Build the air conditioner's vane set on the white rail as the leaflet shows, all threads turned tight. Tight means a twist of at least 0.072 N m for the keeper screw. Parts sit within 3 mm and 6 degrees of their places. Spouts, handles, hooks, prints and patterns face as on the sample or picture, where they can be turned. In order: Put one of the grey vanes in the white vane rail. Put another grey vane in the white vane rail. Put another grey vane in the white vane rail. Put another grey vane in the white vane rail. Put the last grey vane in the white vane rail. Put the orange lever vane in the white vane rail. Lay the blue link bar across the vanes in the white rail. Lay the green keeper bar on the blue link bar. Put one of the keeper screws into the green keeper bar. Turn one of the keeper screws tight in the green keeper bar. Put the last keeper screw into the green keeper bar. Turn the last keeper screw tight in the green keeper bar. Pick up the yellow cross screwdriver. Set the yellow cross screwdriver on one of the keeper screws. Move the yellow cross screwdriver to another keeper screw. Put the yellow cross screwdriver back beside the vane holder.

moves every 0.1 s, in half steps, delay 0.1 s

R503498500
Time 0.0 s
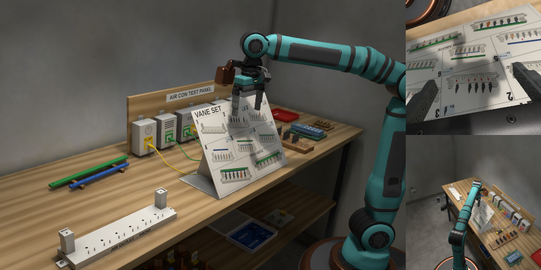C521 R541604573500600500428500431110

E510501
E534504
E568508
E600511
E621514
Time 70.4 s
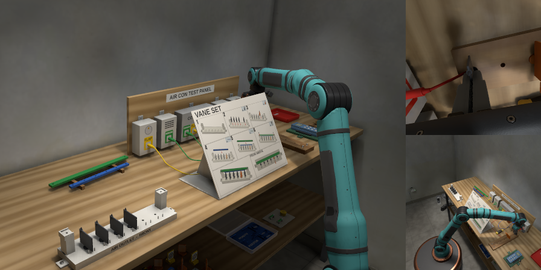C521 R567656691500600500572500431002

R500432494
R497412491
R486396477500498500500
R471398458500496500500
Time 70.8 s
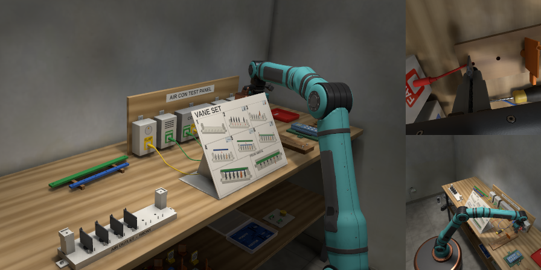C521 R567646690500600500572500431002

R447414426500492500500
R429432400500490500500
R414450381500488500500
R409458372500486500500
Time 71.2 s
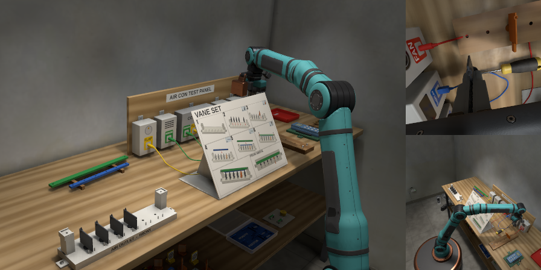C521 R559631679500600500575500434002

R406464370500486500500
R407466369500486500500
R408466371498486501500
R408464372498486501500
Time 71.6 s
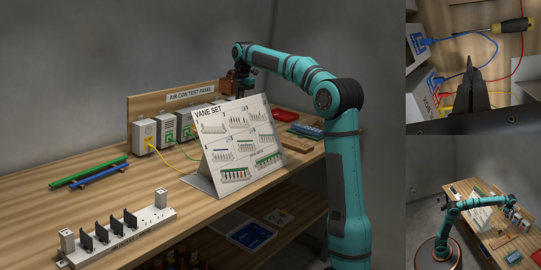C521 R542624657501600501580500441002

R407464372498486501500
R406466371498486501500
R405464371499486503500
R407466370499486503500
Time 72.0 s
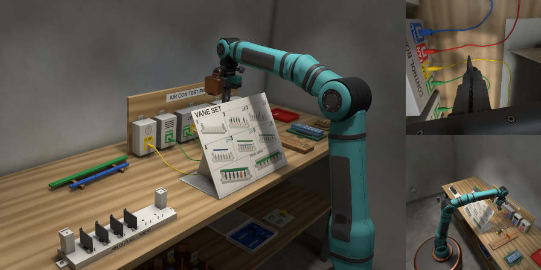C521 R525618634501600500585500448002

R409466370498486501500
R408468370498486501500
R409468369498484501500
R412470367500482500500
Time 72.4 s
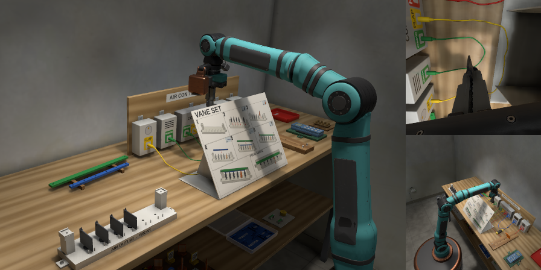C521 R508612611500600500590500456002

R415476365500478500500
R417482362498476501500
R423488358498472501500
R427494356499470503500
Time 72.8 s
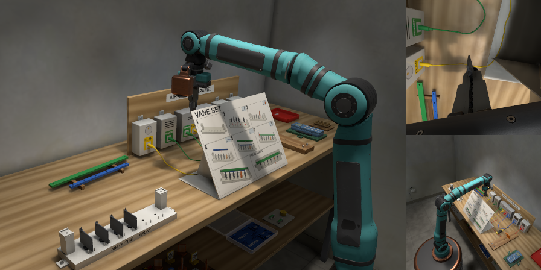C521 R493608587501600501595500467002

R435500352499466502500
R441508352498462500500
R451516349498456500500
R459526348498450500500
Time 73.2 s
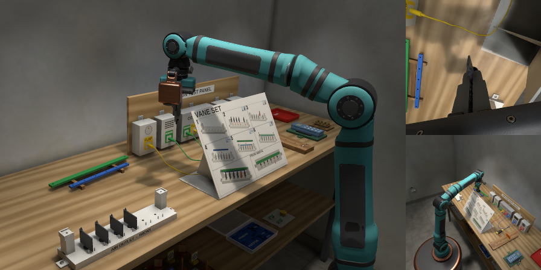C521 R480608560500600501599500487002

R471538347498446502500
R479548349498442502500
R490556350498438500500
R495560352498436500500
